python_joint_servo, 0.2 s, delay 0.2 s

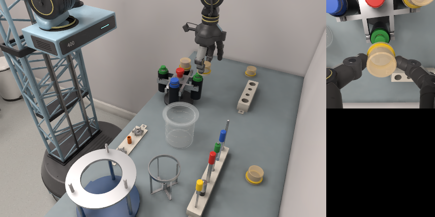R joints -17 33 -1 109 2 39 -76, 660 179 215, -1 1 -100, -1 100 1, 41, tips 0 -32 175, 30 100 175, 0 32 178, -30 94 176. Torso joints 608. Base. Camera 977 -676 746, -39 65 -65, 86 51 0
arm.servo_j([-0.293, 0.569, -0.010, 1.899, 0.029, 0.676, -1.323])
arm.gripper.move(0.041)
arm.move_thumb(0.000, -0.032, 0.175)
arm.move_index(0.030, 0.100, 0.175)
arm.move_middle(0.000, 0.032, 0.178)
arm.move_ring(-0.030, 0.094, 0.176)
torso.move(0.608)
base.move(0.000, 0.000, 0.000)

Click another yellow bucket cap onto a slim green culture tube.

arm.servo_j([-0.275, 0.561, 0.005, 1.920, 0.043, 0.667, -1.340])
arm.gripper.move(0.026)
arm.move_thumb(0.000, -0.004, 0.164)
arm.move_middle(0.000, -0.014, 0.157)
